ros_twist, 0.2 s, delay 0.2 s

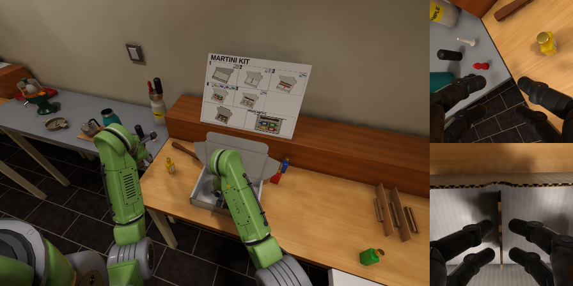R 481 25 904, 18 -3 -98, 15 99 0, 16, tips 18 -16 146, 18 16 146, -18 16 146, -18 -16 146. L 534 365 1027, 54 19 -82, -57 -63 -53, 33, tips 18 25 147, 18 -25 147, -18 -25 147, -18 25 146. Base. Camera 113 14 1570, 69 11 -72, 15 -99 0

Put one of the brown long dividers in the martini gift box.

right_twist: {linear: {x: 0.009, y: -0.175, z: 0.097}, angular: {x: 0.03, y: 0.06, z: -0.02}}
right_gripper: {position: 0.016}
right_thumb: {thumb_x: 0.000, thumb_y: 0.000, thumb_z: 0.000}
right_index: {index_x: 0.000, index_y: 0.000, index_z: 0.000}
right_middle: {middle_x: 0.000, middle_y: 0.000, middle_z: 0.000}
right_ring: {ring_x: 0.000, ring_y: 0.000, ring_z: 0.000}
left_twist: {linear: {x: 0.000, y: 0.002, z: -0.001}, angular: {x: 0.00, y: 0.00, z: 0.00}}
left_gripper: {position: 0.034}
left_thumb: {thumb_x: 0.000, thumb_y: 0.000, thumb_z: 0.000}
left_index: {index_x: 0.000, index_y: 0.000, index_z: 0.000}
left_middle: {middle_x: 0.000, middle_y: 0.000, middle_z: 0.000}
left_ring: {ring_x: 0.000, ring_y: 0.000, ring_z: 0.000}
cmd_vel: {linear: {x: 0.000, y: 0.000}, angular: {z: 0.00}}
